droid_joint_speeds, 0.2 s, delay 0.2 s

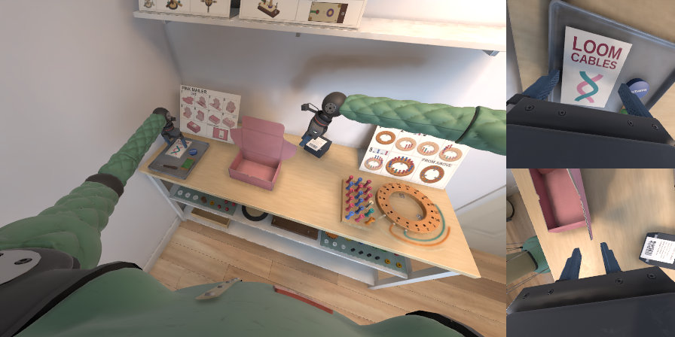R joints 85 46 -98 104 90 -60 -19, 780 -134 253, 7 33 -94, 97 -25 -2, 37. L joints 41 39 -28 57 51 -89 -11, 882 598 37, -2 -8 -100, -16 -98 8, 110. Torso joints 846. Head 8 50. Camera 142 12 800, 62 9 -78, 14 -99 0

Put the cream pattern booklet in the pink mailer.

[0.00, 0.00, 0.00, 0.00, 0.00, 0.00, 0.00, 0.67, -0.02, -0.02, 0.00, -0.02, -0.01, 0.03, 0.00, 0.00, 0.000, 0.00, 0.00]
